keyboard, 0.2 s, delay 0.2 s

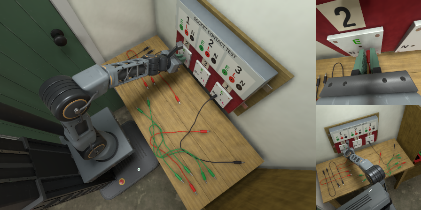R 68 621 472, 72 50 48, 56 0 -83, 12. Base. Camera 1541, -7 93 36, 100 7 0

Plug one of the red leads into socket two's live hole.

> z15
